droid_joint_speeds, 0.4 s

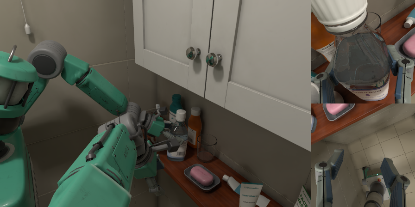R joints 164 41 46 130 -68 -57 106, 412 -213 1308, 49 10 -87, -47 -81 -36, 62. L joints 148 -17 15 103 162 -22 20, 640 15 1239, 79 -40 -46, -45 -89 0, 69. Torso joints 440. Camera 171 -621 1764, 44 78 -44, 87 -49 0

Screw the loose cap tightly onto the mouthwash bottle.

[0.00, 0.00, 0.00, 0.00, 0.00, 0.00, 0.00, 0.47, -0.01, -0.01, -0.01, 0.00, 0.01, -0.02, 0.00, 0.12, 0.000]
